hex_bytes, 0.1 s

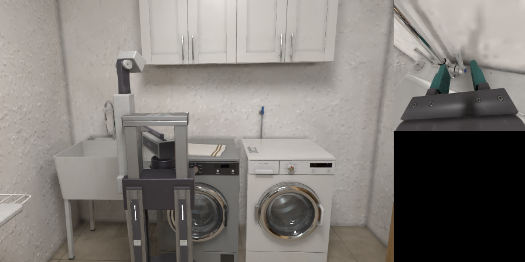R -652 482 2458, -39 28 88, 92 13 37, 44. Base. Camera 1461, 0 21 98, 100 2 0

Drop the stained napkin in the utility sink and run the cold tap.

800800800800800800883800800800
